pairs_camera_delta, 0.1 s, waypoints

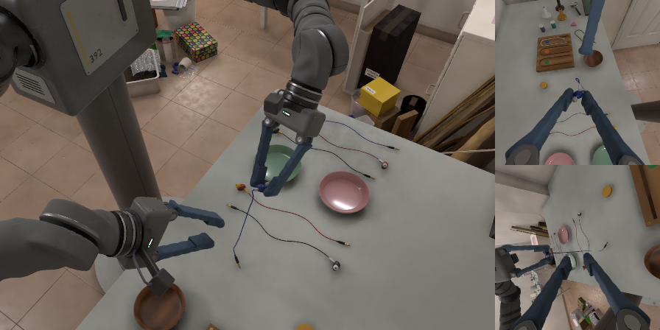R -67 113 704, 63 10 77, -43 87 24, 26. L 33 36 752, -35 89 30, -68 -46 56, 19. Camera 1654, 0 -61 -79

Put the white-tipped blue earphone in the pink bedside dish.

R: position x=-21 y=+46 z=-36 rotation rx=+0.1 ry=+4.9 rz=+6.4 | L: position x=+29 y=-65 z=+0 rotation rx=+5.5 ry=-16.6 rz=-17.9 grip=-18
